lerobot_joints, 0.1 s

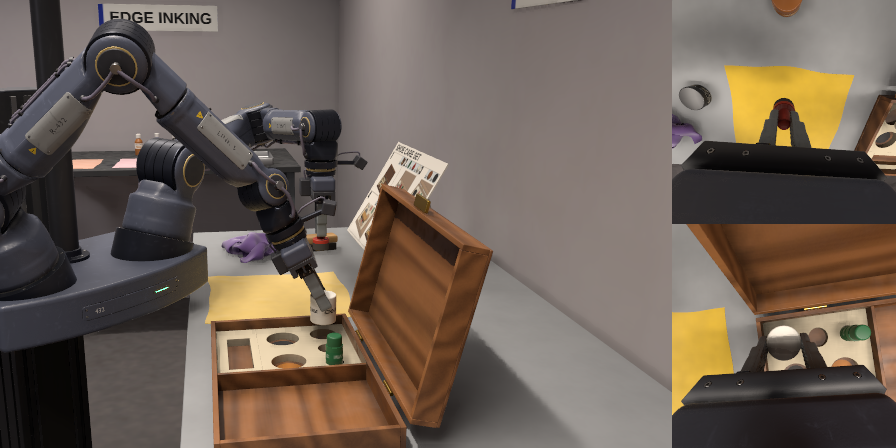R joints -38 59 3 92 -49 21 39, 471 174 940, 33 31 -89, 67 -74 0, 45. L joints 100 60 105 121 104 -94 -112, 298 408 994, 0 1 -100, 69 -72 0, 16. Torso joints 583. Base. Camera 1170 -788 1366, -55 80 -24, 82 57 1
{"right_j1.pos": -38.5, "right_j2.pos": 59.3, "right_j3.pos": 3.3, "right_j4.pos": 91.6, "right_j5.pos": -49.1, "right_j6.pos": 21.4, "right_j7.pos": 39.3, "right_grip.pos": 41, "left_j1.pos": 99.5, "left_j2.pos": 59.8, "left_j3.pos": 104.5, "left_j4.pos": 120.7, "left_j5.pos": 104.2, "left_j6.pos": -94.3, "left_j7.pos": -112.4, "left_grip.pos": 15, "t1.pos": 583.2, "forward.pos": 0.0, "left.pos": 0.0, "turn_left.pos": 0.0}

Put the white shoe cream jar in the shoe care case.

{"right_j1.pos": -38.5, "right_j2.pos": 59.5, "right_j3.pos": 3.0, "right_j4.pos": 91.6, "right_j5.pos": -49.2, "right_j6.pos": 21.1, "right_j7.pos": 39.5, "right_grip.pos": 32, "left_j1.pos": 99.1, "left_j2.pos": 59.7, "left_j3.pos": 104.5, "left_j4.pos": 120.6, "left_j5.pos": 104.4, "left_j6.pos": -94.2, "left_j7.pos": -112.0, "left_grip.pos": 0, "t1.pos": 583.2, "forward.pos": 0.0, "left.pos": 0.1, "turn_left.pos": 0.0}
